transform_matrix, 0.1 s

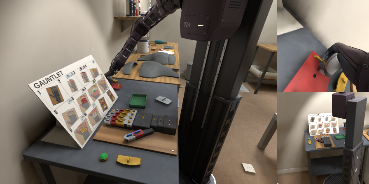R 277 -551 11, 0 0 -100, 78 -63 0, 0, tips 15 28 90, 16 43 90, 6 37 60, -8 34 54, -18 33 48. Base. Camera 605 393 478, -47 -75 -47, -85 53 2
matrix: 0.630 0.776 -0.002 0.277 0.776 -0.630 0.001 -0.551 -0.001 -0.003 -1.000 0.011; gripper: 0.000; thumb: 0.015 0.028 0.090; index: 0.016 0.043 0.090; middle: 0.006 0.037 0.060; ring: -0.008 0.034 0.054; little: -0.018 0.033 0.048
base: 0.000 0.000 0.000

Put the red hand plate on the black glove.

matrix: 0.630 0.776 -0.003 0.278 0.776 -0.630 0.001 -0.551 -0.001 -0.003 -1.000 0.011; thumb: 0.016 0.036 0.086; index: 0.018 0.036 0.086; middle: 0.006 0.037 0.057; ring: -0.008 0.034 0.052; little: -0.017 0.033 0.046
